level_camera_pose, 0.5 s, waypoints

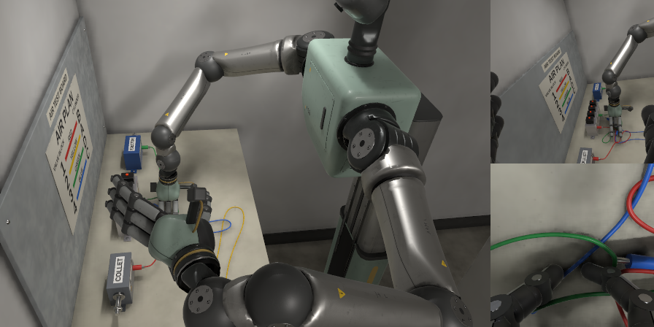R -220 1039 998, -7 100 -1, 18 0 -98, 16, tips 0 -17 145, 23 102 129, 0 16 147, -23 102 129. L -110 455 469, -42 10 90, 87 34 36, 126, tips 0 76 145, 23 -74 147, 0 -74 147, -23 -74 147. Base. Camera 1939, 3 63 78, 100 -5 0
R445760499493600499518500402016t500500500i500500500m500500500r500500500 L473614367458510590587534536126t500500500i500500500m500500500r500500500 B500500500

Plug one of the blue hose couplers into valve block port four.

R445760500493600499518500402016i500501500r500501500
